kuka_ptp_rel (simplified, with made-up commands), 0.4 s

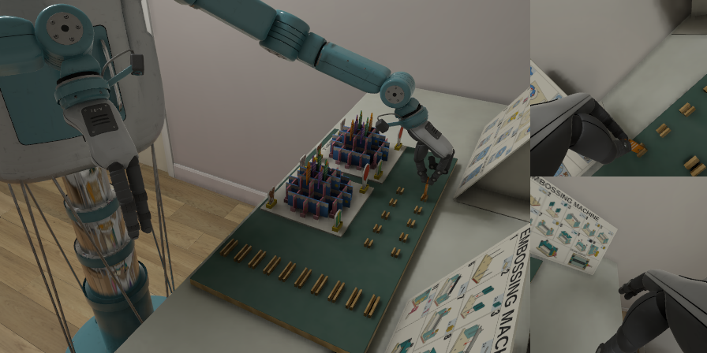R joints 93 12 -93 101 -127 87 -89, 473 19 329, 0 0 -100, 100 0 0, 96, tips 15 -12 123, 21 106 124, 4 106 125. L joints 14 54 -3 45 62 -36 -8, 394 695 80, 0 0 -100, -86 -51 0, 0, tips 15 -39 124, 16 -53 126, 7 -44 70. Torso joints 458. Base. Camera 1008 -53 710, -73 38 -56, 48 88 -3

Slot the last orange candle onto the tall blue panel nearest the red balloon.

R: PTP_REL {A1 0.00, A2 0.06, A3 0.00, A4 0.06, A5 -0.01, A6 -0.01, A7 0.01}
L: PTP_REL {A1 -21.95, A2 4.97, A3 11.09, A4 25.47, A5 -8.99, A6 -4.24, A7 23.03}
L: SET_middle({middle_x 0.0, middle_y -0.1, middle_z -3.5})
